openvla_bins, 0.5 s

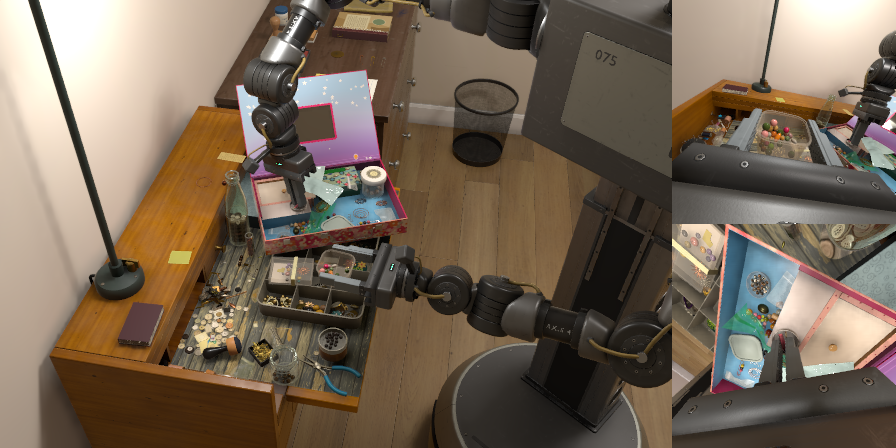R -81 -53 1511, 19 79 59, -75 -27 60, 6. L -5 71 1223, -95 -19 25, 31 -65 69, 61. Camera 1848, 0 -73 -69

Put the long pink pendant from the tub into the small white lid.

128 130 129 128 128 128 10 128 128 128 128 128 128 121
